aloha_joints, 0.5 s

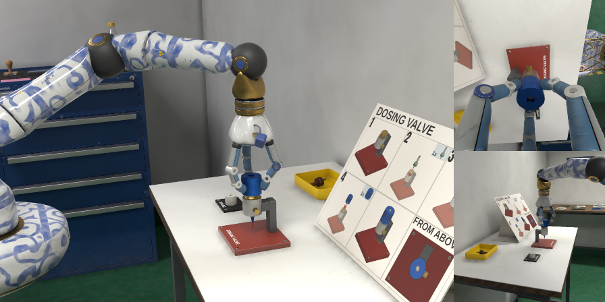R joints -16 59 -72 71 55 84 173, 592 -174 947, 0 0 -100, -75 66 0, 34, tips 0 -23 146, 23 14 146, -23 13 146. Torso joints 487. Camera 144 -1215 1351, 34 90 -28, 93 -36 -4
[-0.282, 1.037, -1.250, 1.244, 0.964, 1.473, 3.019, 0.24, 0.000, -0.023, 0.146, 0.023, 0.014, 0.146, -0.023, 0.013, 0.146, 0.487]

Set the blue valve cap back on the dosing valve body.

[-0.290, 1.026, -1.248, 1.256, 0.954, 1.469, 2.977, 0.26, 0.000, -0.024, 0.146, 0.024, 0.015, 0.146, -0.024, 0.014, 0.146, 0.487]
